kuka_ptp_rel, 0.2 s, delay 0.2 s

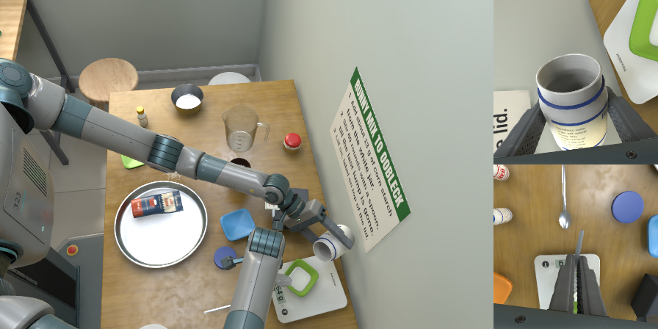R joints 86 40 -96 102 -98 82 -109, 616 -210 174, 4 -1 -100, 12 99 -1, 5. L joints 47 -6 -35 52 -135 33 79, 865 -156 129, 64 -64 -43, -47 12 -87, 76. Torso joints 747. Base. Camera 470 -450 1237, 14 48 -87, 98 -19 6

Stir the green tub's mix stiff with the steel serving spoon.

R: PTP_REL {A1 0.01, A2 1.04, A3 0.53, A4 -0.62, A5 -0.11, A6 -1.37, A7 -7.49}
R: GRIP(0.0)
L: PTP_REL {A1 -0.13, A2 0.04, A3 -0.39, A4 -0.36, A5 1.42, A6 -0.66, A7 -1.52}
L: GRIP(66.2)
